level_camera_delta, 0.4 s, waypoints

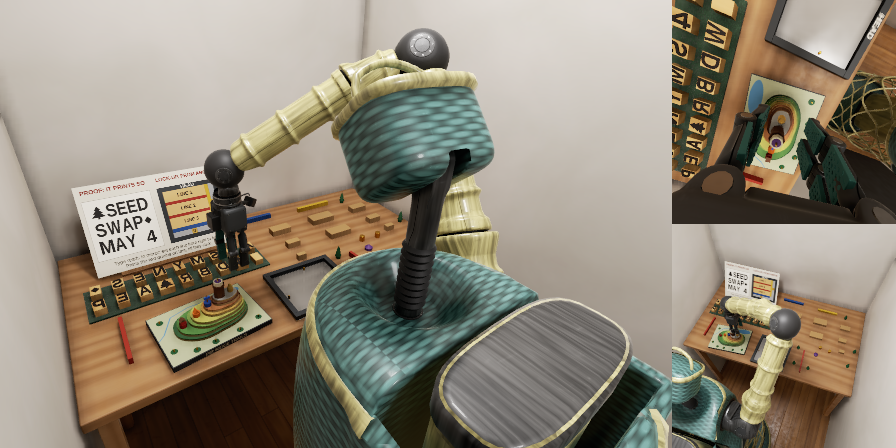R -231 555 805, 0 100 0, 65 0 -76, 48. Base. Camera 740, 2 49 87, 100 -5 0

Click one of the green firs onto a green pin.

R623511567500509500500 B500500500
